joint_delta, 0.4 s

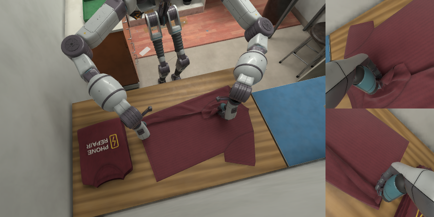R joints 101 64 -85 86 -98 76 -158, 691 -473 833, -56 0 -83, 83 1 -56, 0, tips 21 58 150, 32 67 154, 6 66 153. L joints 95 21 -72 76 65 -92 51, 776 9 831, -56 0 -83, -83 0 56, 0, tips 19 -53 151, 29 -70 155, 6 -69 154. Torso joints 432. Base. Camera 1040 -431 1801, -39 11 -92, 38 92 -5

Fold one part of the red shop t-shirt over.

R487535510553457425529509t501484504i498507501m500508502 L494524495561440539536510t503513502i500497499m500494501 B500500500
